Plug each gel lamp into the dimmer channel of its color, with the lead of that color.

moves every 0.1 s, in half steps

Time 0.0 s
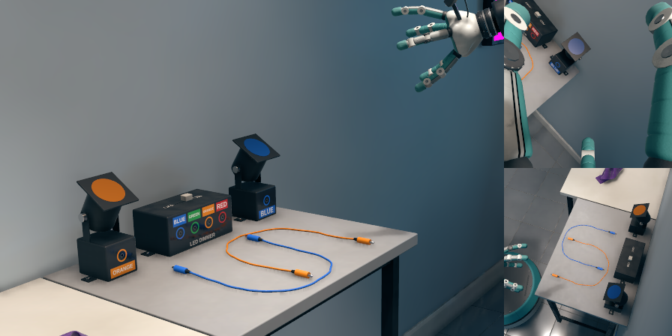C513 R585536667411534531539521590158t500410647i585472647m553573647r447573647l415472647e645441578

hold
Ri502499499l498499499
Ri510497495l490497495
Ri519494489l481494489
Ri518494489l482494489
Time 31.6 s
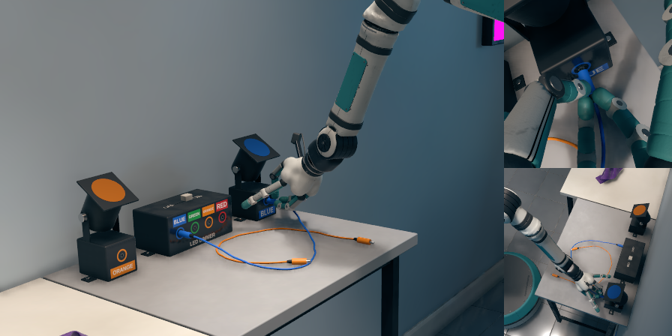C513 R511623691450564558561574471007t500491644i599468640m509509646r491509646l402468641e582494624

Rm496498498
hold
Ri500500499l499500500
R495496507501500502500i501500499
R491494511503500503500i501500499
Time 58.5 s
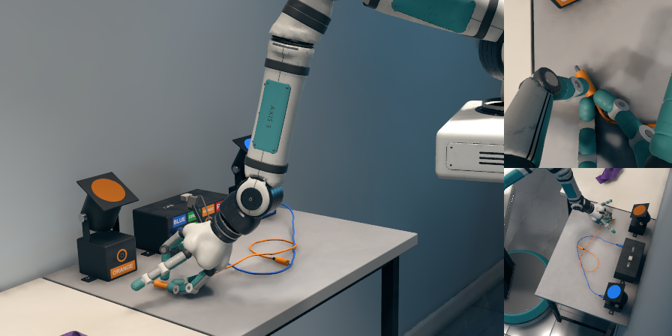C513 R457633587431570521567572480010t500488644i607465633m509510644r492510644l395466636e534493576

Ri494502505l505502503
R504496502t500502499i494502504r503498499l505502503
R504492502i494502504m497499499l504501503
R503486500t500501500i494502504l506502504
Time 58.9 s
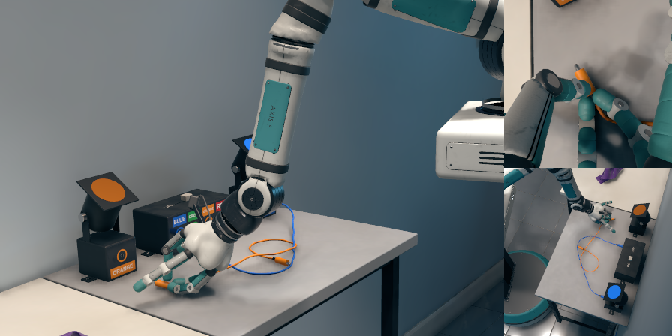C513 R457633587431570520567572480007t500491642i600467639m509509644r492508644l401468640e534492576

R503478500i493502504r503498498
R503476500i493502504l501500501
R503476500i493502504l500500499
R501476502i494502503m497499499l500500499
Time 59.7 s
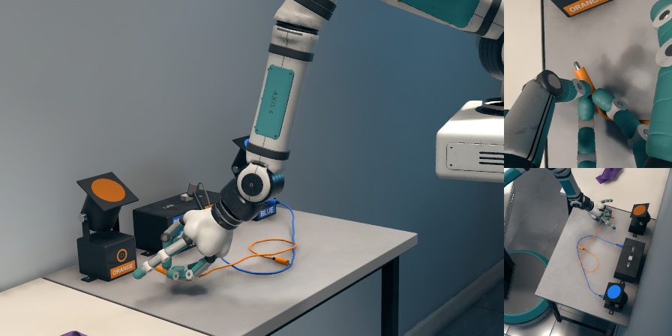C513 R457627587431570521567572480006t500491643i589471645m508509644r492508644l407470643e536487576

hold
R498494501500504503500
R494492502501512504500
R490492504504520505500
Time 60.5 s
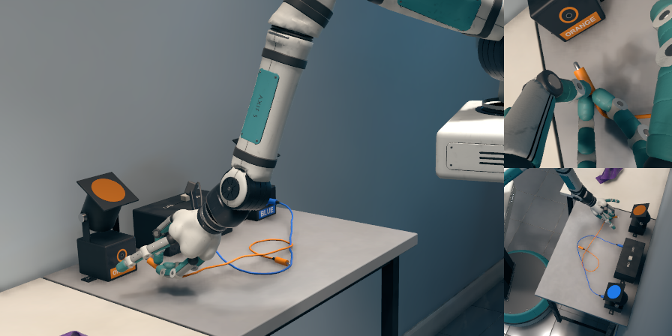C513 R452625589436565540556576466006t500491643i589471645m508509644r492508644l411471645e535491569

R466504522500526503500
R461508531501514502500
R458510537501506502500
R464508532
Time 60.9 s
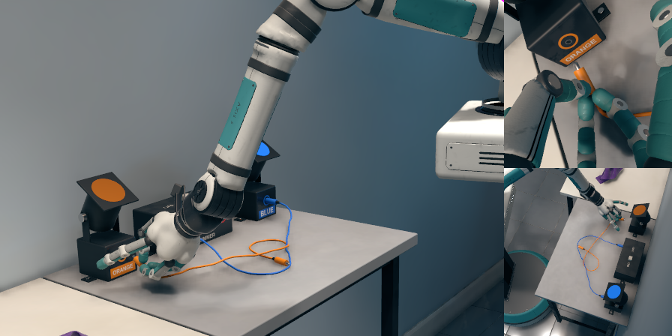C513 R443627595440564548550577460006t500491643i589471645m508509644r492508644l411471645e532498570

R474504522
R489500512
R498498504
hold
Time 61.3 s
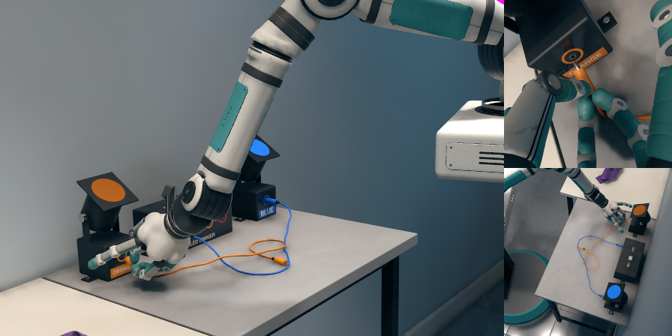C513 R440628598440564548550577460006t500491643i589471645m508509644r492508644l411471645e531501572

hold
R501496504
R498496507
hold
hold
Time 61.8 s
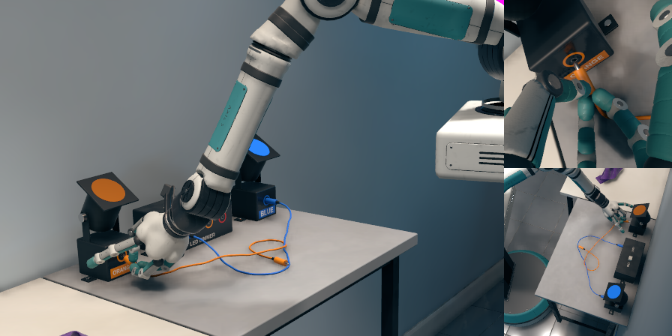C513 R439627599440564548550577460006t500491643i589471645m508509644r492508644l411471645e531501573

hold
R500498503
R498500504
R497502505
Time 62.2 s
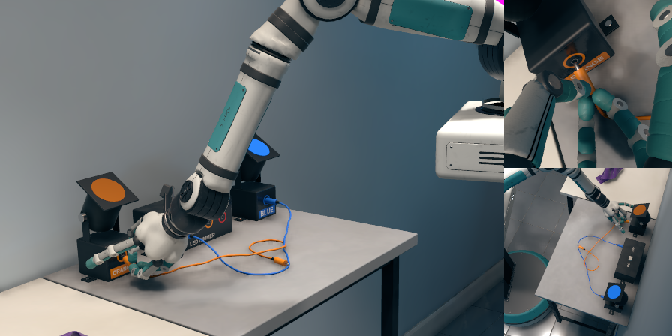C513 R438628599440564548550577460006t500491643i589471645m508509644r492508644l411471645e531501573

R497498505
R498492504
R498486504
R500484506
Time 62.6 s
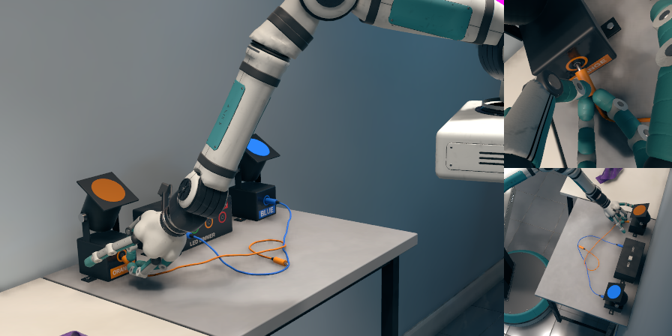C513 R438627599440564548550577460007t500491643i589471645m508510645r491508644l411471645e531501573

R500482506
R500484506m497497498
hold
Rr504497498
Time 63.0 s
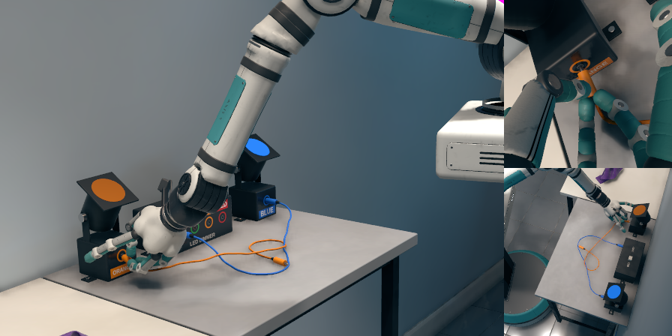C513 R438625599440564548550577460008t500491643i589471645m508511645r491510645l411471645e531499574

R501498502500500500500
hold
hold
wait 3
R501492507
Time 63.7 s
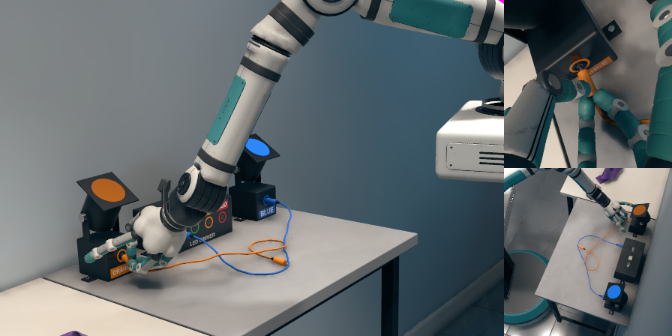C513 R438625599440565548550576459007t500491643i589471645m509511645r491509645l411471645e531499574

R498488510501500502500
R496486511
R496486511t500499500m497497498r504497498
R496488511t500497502i504499499m499498499r502498499l497499498
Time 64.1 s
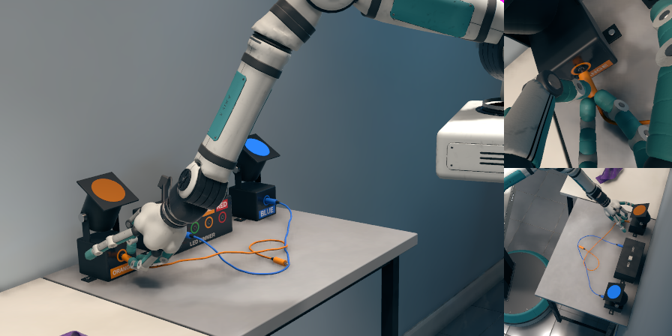C513 R438623600440565548551576460010t500491643i589471645m509512646r491512646l411471645e532498574

R495490510t500497501i506498497l494498497
R494492508t500498501i507498496m498497498l492498496
Ri506498496l493498497
Rl495499497
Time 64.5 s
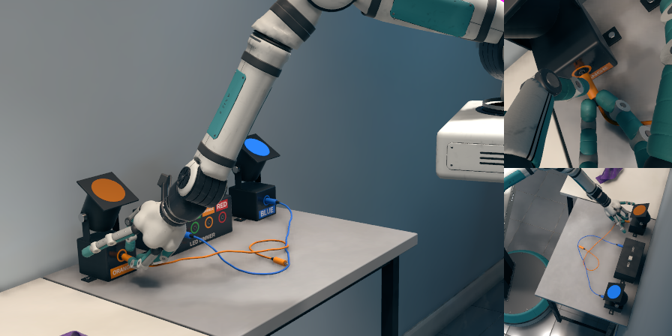C513 R438623601441565548551576460015t500488644i596469641m510514646r491514647l403469641e532497574

R495494507i503499498
Rl499499499
Ri502500499
Rr503494497
Rl499500499
R492490507i502499499l498500499
R490488506
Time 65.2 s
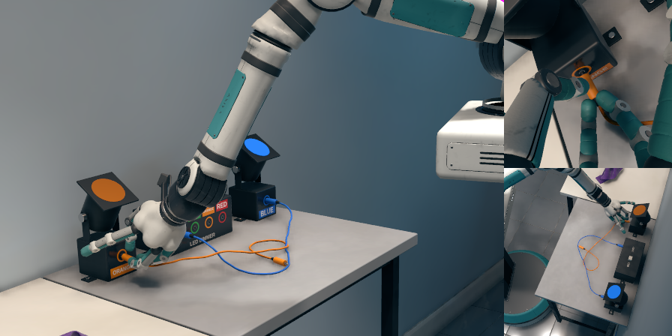C513 R438623601441565547551576459016t500488644i600468639m510515647r491515647l400468639e532497575

R488488508i502499499l498499499
Rl499499499
R489492512
R488492513l499500499
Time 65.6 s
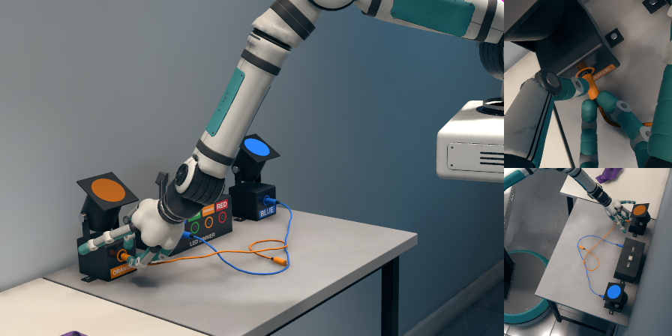C513 R437622601441565547551576459017t500488644i602467638m510516647r490516647l399467638e532497575

R486492515
R489494512
Rt500501499
Rt500502499i499500501m496497498r504498498l502500501
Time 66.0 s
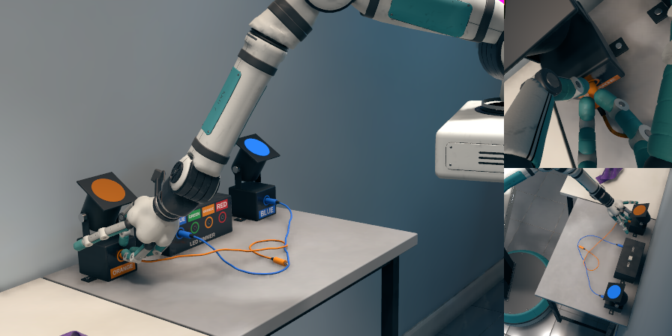C513 R434621603440564548550577460009t500488644i602467638m509510645r492509645l398467637e532498576

Rt500503499i497501502m497498499r503498499l503501502
Rt500503499m497498499r502498499l504501503
Rt500503498m497497498r502497498l504502503
R501498502t500495504i513496490m501503503r498503503l487496490
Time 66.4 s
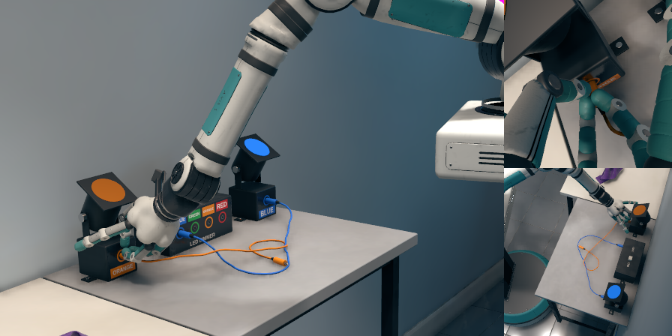C513 R434621603440564548550577460003t500492642i599468640m507508644r493507644l401468640e532498576

Rt500497504m500501503r500502503
Rt500496502i511496491m500502501r500502501l488496491
Rt500506497i500500499m496497498r505495497l501500500
R503498500t500508496i497501503m496496497r505494496l505502504
